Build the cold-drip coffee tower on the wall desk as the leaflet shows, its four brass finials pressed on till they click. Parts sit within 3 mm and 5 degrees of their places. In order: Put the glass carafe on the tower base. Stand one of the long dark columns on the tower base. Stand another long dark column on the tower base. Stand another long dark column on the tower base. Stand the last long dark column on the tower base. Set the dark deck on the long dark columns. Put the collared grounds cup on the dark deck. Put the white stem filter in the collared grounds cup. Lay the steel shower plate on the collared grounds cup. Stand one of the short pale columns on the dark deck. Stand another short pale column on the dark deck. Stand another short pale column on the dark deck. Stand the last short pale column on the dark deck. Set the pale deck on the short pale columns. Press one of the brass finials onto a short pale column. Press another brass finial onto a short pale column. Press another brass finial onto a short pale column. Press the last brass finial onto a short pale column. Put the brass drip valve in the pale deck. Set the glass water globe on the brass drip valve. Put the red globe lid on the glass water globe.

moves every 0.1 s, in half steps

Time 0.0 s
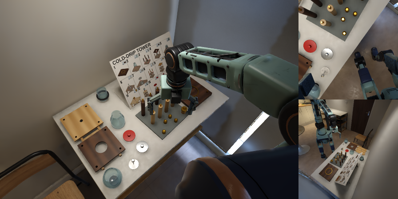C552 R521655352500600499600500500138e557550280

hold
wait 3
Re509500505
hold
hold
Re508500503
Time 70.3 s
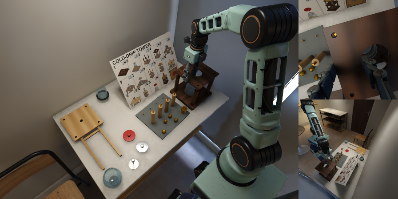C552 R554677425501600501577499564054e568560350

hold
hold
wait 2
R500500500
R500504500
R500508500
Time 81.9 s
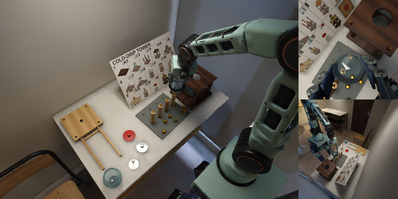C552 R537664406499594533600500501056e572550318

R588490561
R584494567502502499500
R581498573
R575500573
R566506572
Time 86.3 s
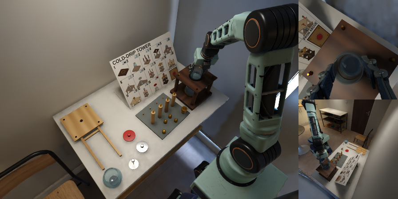C552 R565678434500594534600500500056e566557342

hold
R500500500
hold
R500492500
R500478500
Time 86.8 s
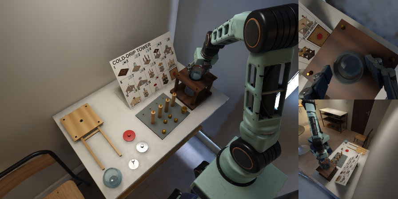C552 R565678434500594534600501500073e566557341

R500464500
R499454498
R491454489497500499500
R480464472493500499500
R464480454491500499500
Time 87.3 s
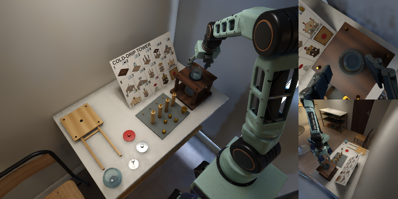C552 R563667431500595532600500500073e568554334

R452496440489500500460
R443508428487500499460
R440514421485500500460
R439518419483500500466
R437520420484500502500
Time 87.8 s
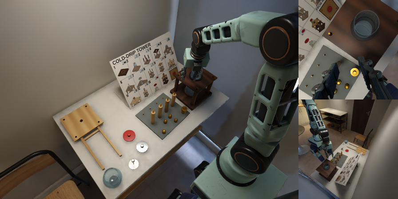C552 R548668411500598520600500500036e568551326

R437524420486500502500
R436526418485500500500
R440524421485500500500
R437526420483500500500
R439526419484500502500
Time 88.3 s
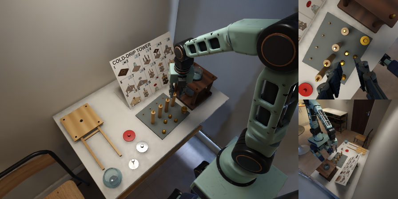C552 R531675389501600506600499499029e565551324

R440528421484500502500
R439530419483498500500
R438528422485498500500
R437528420486500502500
R440528421484500502500
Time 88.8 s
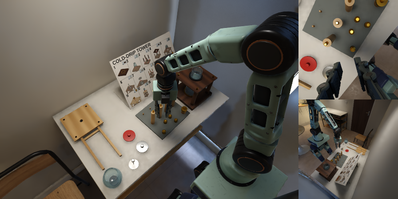C552 R514683367501600493600499500029e557553324

R440530421484500502500
R439530424486500502500
R440532421490500502500
R440532423
R440532421
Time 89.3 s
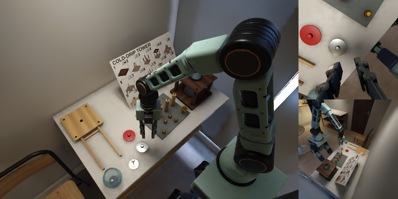C552 R498691345501598482600499500029e546557324

R439532424
R443532430
R451530438498500501500
R463526452
R476522467
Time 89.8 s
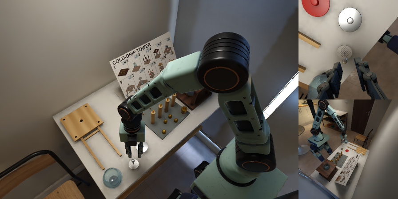C552 R484700327501598482600499500029e535562320

R486514482
hold
hold
hold
hold
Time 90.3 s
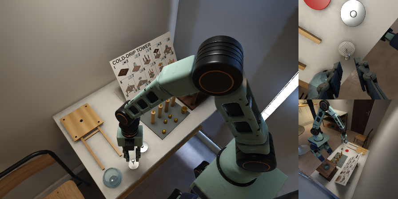C552 R482702325500598482600500500029e533563320

R501510502
R502520504
R502528504
R500532500503500501500
R500528500
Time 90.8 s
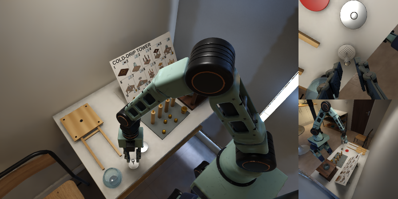C552 R483707326500598482600500500029e530566321

R499520498
R500512500
hold
hold
R500500500
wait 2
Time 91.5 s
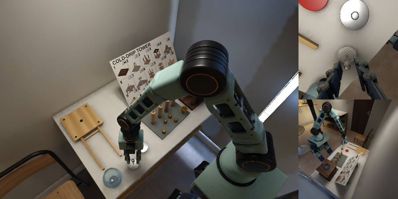C552 R483710325500599483600500500029e528567322

R500500500500500500478
hold
hold
hold
hold
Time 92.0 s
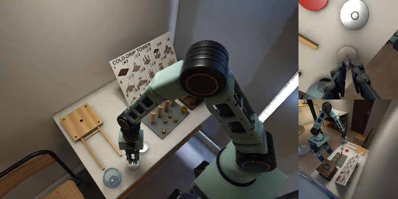C552 R483710325500599483600500500012e528567322

hold
R500492500500500500495
R500478500
R504466505
R510460513
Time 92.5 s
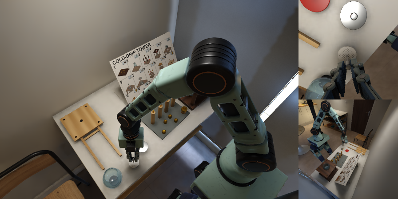C552 R483705326500599483600500500012e531565321

R519456527
R532454541
R545450557
R555448571
R560448577
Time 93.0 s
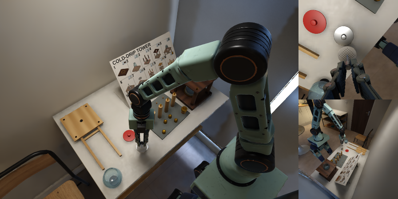C552 R494692341499598483600501500012e544558322

R560452579
R562454583
R562456583
R562458583
R564458582
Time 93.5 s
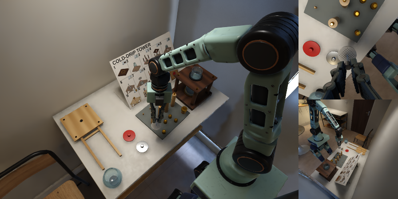C552 R511679363499598482600501500012e556554325

R564460582
R562462583
R563462585
R564464582
R564464582501502497500
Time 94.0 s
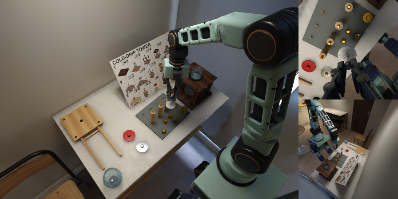C552 R528668386499598482600501500012e561554330

R564464584e494510528
R564466584499500498500
R563468585
R565468586
R567470585
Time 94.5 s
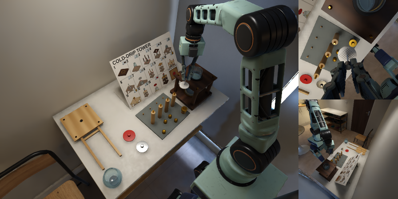C552 R546659409500598482600500500012e560557340

R565474586
R565476586
R562484583
R556492574
R542504556
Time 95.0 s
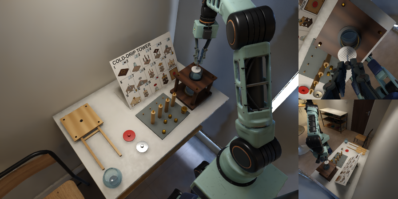C552 R563654431499598481600500500012e562566357

R528516536
R514518518
hold
R500500500
hold
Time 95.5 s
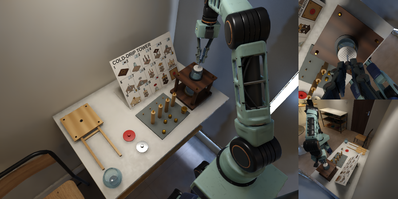C552 R565657434500598482600500500012e563569361

hold
R500506500
R500512500
R499516503
R500520500
R500528500
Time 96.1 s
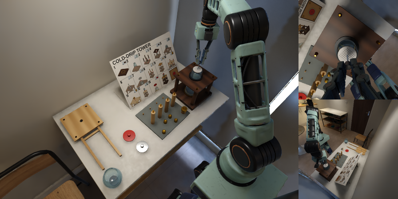C552 R565660435500598482600500500012e562570362

R500536500
R500542500
R500544500
R500538500
R500532500
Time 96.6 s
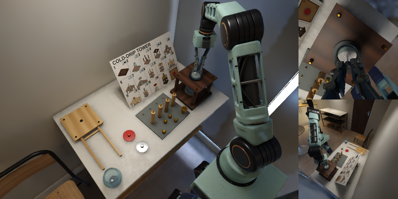C552 R565671435500598482600500500012e561572365

R500522500
R500514500
R500506500
R500502500
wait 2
R500502500
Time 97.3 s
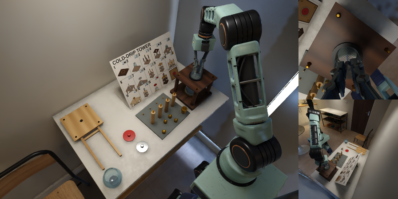C552 R565675435500598482600500500012e561573366

R500506500
R500510500
R500508500
R500506500
R500506500
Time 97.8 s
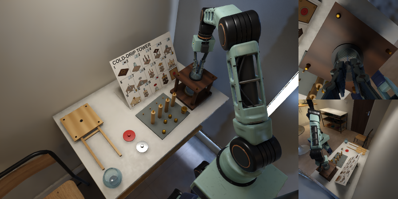C552 R565677435500598482600500500012e561574366

R500506500
hold
R500508500
R500500500
hold
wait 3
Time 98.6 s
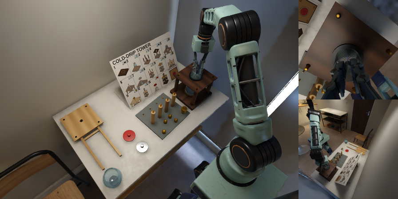C552 R565677435500598482600500500012e561574366

hold
R500500500500500500510
R500500500500500500504
hold
hold
R500494500
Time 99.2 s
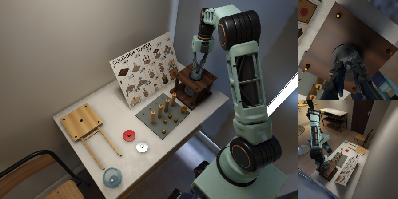C552 R565677435500598482600500500016e561574366

R500480500
R502466499
R500454500
R492452490
R479460476497500499500
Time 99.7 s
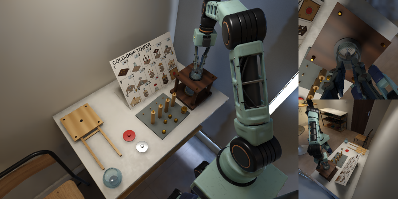C552 R564667433500598482600500499017e562570363

R465478456
R448496441496500500500
R438510428496500500517
R434520423496500500500
R433526419496500502500
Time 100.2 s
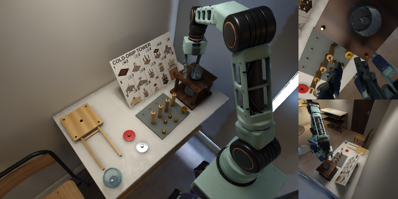C552 R549668415500598479600500500033e558564352

R432530418496500502500
R433532419494500500500
R433532421494500500500
R433534421494500500500
R433536421
